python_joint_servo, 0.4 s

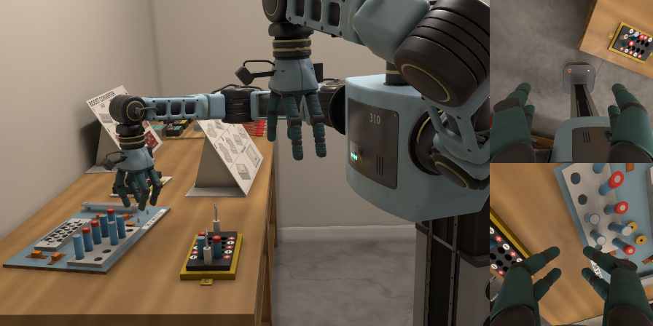R joints 84 50 -77 77 -95 97 -103, 552 -318 975, -1 1 -100, 64 -77 -2, 32, tips 19 -24 131, 19 25 131, -19 24 131, -19 -24 131. L joints 136 40 -92 116 -45 99 -11, 308 102 1187, 0 0 -100, 0 -100 0, 112, tips 19 66 131, 19 -66 131, -19 -66 131, -19 66 131. Torso joints 687. Base. Camera 586 878 1390, -23 -93 -28, -97 26 -5
right.servo_j([1.468, 0.867, -1.345, 1.336, -1.656, 1.701, -1.805])
right.gripper.move(0.032)
right.move_thumb(0.019, -0.024, 0.131)
right.move_index(0.019, 0.025, 0.131)
right.move_middle(-0.019, 0.024, 0.131)
right.move_ring(-0.019, -0.024, 0.131)
left.servo_j([2.381, 0.695, -1.600, 2.018, -0.794, 1.731, -0.192])
left.gripper.move(0.112)
left.move_thumb(0.019, 0.066, 0.131)
left.move_index(0.019, -0.066, 0.131)
left.move_middle(-0.019, -0.066, 0.131)
left.move_ring(-0.019, 0.066, 0.131)
torso.move(0.687)
base.move(0.000, 0.000, 0.000)

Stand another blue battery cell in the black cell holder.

right.servo_j([1.459, 0.788, -1.359, 1.084, -1.704, 1.642, -1.836])
right.move_thumb(0.019, -0.025, 0.131)
right.move_index(0.019, 0.024, 0.131)
right.move_middle(-0.019, 0.023, 0.131)
left.servo_j([2.381, 0.696, -1.600, 2.019, -0.793, 1.731, -0.191])
